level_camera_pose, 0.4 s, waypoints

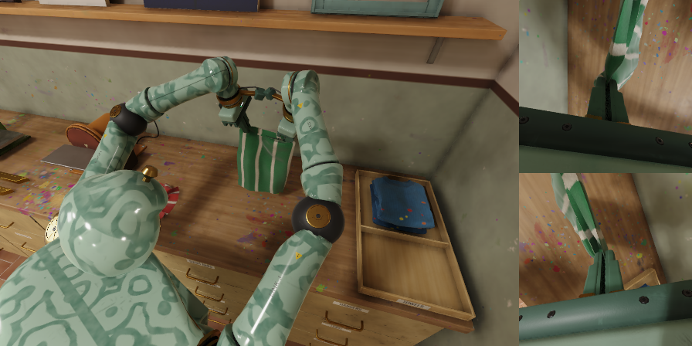R 86 419 606, -2 90 43, 45 -37 81, 3. L -47 420 662, 27 92 28, -36 37 -86, 4. Base. Camera 738, -1 68 73, 100 1 0
R522605402498590543545463581003 L488605415527592528464537414004 B500500500

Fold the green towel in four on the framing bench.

R522605402499590543545462581001 L488605415527592528464537414000
